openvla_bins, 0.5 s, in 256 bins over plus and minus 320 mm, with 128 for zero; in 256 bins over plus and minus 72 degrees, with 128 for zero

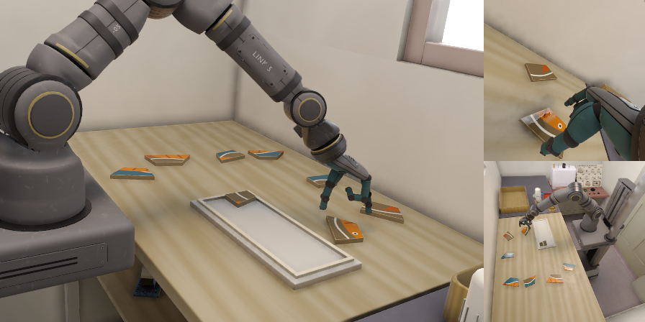R 198 86 964, -9 93 35, 100 8 3, 51, tips 13 -4 104, 13 83 106, 5 37 63. Base. Camera 431, 8 -94 -33

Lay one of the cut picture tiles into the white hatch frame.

128 132 128 127 128 128 161 128 128 128 128 128 128 128 128 128 128 128 128
